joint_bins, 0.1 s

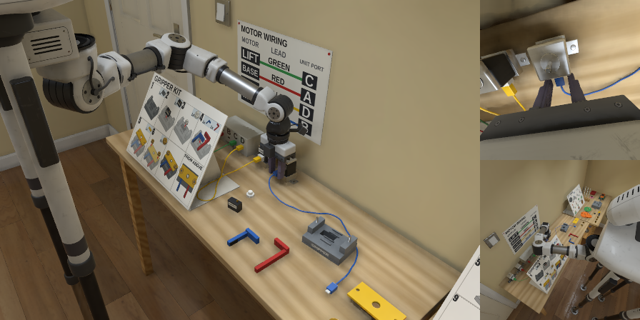R joints -26 89 109 95 93 71 111, 734 -177 40, 1 0 -100, -1 -100 0, 30. Torso joints 680. Base. Camera 10 -909 766, 52 65 -55, 78 -62 0

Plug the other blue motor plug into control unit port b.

128 129 127 129 127 129 128 69 128 128 128 128
